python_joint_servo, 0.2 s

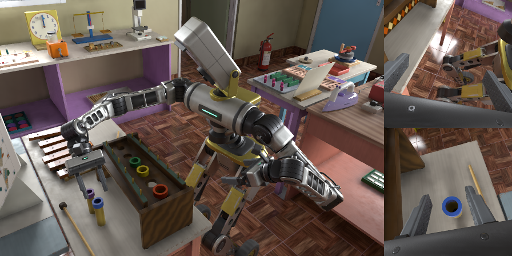R joints 85 23 -70 59 -72 70 -47, 606 -35 909, 14 69 -71, 98 -20 0, 51. L joints -9 57 41 131 -47 97 -42, 245 239 948, -1 -85 -52, -100 -1 3, 110. Torso joints 265. Base. Camera 921 652 1599, -62 -57 -53, -69 72 4
right.servo_j([1.480, 0.397, -1.229, 1.028, -1.249, 1.222, -0.815])
right.gripper.move(0.051)
left.servo_j([-0.165, 0.995, 0.719, 2.288, -0.819, 1.694, -0.730])
left.gripper.move(0.110)
torso.move(0.265)
base.move(0.000, 0.000, 0.000)

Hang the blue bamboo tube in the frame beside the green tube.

right.servo_j([1.449, 0.404, -1.233, 1.037, -1.257, 1.200, -0.830])
